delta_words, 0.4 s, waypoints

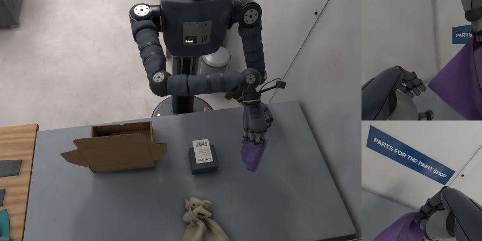R 305 849 408, 19 94 -28, 0 -28 -96, 0, tips 18 47 121, 17 60 127, 3 51 124, -12 47 122, -28 50 109. L 353 958 516, 20 73 -66, -88 43 20, 37, tips 15 -21 124, 21 -73 125, 4 -72 125, -13 -73 121, -28 -75 109. Base. Camera 1196, 2 87 49, 100 -3 0

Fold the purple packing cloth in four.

R left 1 up 2 near 5 cw 2t501521488i502475490m501495497r500501500l500500500 L left 27 down 13 near 12 tipnear 13 ccw 1 tipleft 6 close 1t500499500i500501500m500500500r500500500l500500500 B500500500
